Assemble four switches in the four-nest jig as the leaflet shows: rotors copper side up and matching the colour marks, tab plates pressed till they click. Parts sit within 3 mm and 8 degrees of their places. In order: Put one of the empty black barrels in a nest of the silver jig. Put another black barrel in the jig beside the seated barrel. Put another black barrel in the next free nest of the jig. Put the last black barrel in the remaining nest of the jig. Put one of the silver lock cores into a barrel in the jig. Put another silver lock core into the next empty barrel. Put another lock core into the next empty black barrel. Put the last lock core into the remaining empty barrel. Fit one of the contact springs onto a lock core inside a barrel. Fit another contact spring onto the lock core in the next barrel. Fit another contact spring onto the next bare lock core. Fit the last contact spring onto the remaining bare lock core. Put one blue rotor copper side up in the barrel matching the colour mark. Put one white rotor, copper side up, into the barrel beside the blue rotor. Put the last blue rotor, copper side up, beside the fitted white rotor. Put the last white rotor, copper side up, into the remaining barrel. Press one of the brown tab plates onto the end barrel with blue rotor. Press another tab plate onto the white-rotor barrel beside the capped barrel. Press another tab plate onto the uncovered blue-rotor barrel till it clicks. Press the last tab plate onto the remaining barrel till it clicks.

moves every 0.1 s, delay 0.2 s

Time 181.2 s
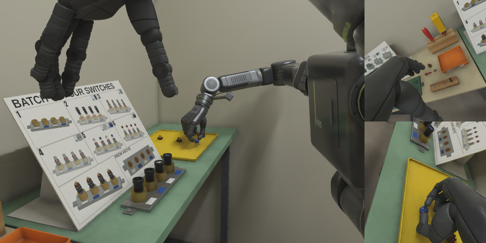C513 R515577510500600500431500428006t517531606i518560607m507544567r490541560l479541554e605519542 L486509327500600500599500487096t515512623i521394624m504394625r487393622l472396602e549512278

R488475466500519500500t500502499m500500501e488490501
R487483463499519500500e482485499 Le502498498
R487489463499520500500i501496498e477483498 Le502498498
R488494463499520500500i501497498e472485496
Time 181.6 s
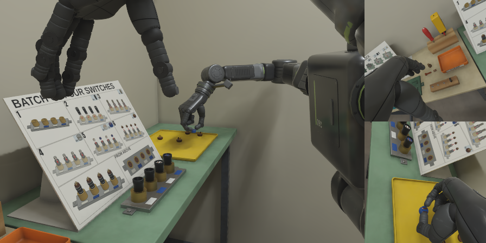C513 R511566499500600501415500447005t517532607i518560608m507544567r490541560l479541554e601516542 L486509326500600500599500487096t515512623i521394624m504394625r487393622l472396602e549511278

R488496464500520500500e469483495
R488497465500520500500t500502498
R488498466500520501500i500496498m500500499r500500499
R488499466499520501500t500503498l500500499
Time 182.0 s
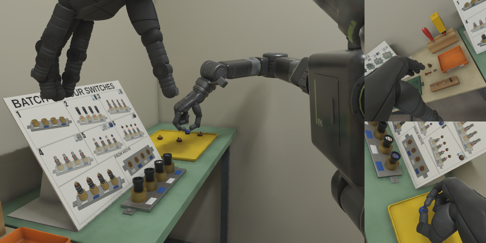C513 R506564485500600500404500471005t517532607i518560608m507544568r490541560l479541554e588509540 L486509326500600500599500487096t515512623i521394624m504394625r487393622l472396602e549512278

R489499466499520500500i501495498m500501498r500501498
R489499467500520500500t500504497m500501498r500501498l500501498
R489499467500520500500i501495497m500500497r500501498e451481471
R488499466500520500500t500504498m500500498r500501498l500501498e450481465
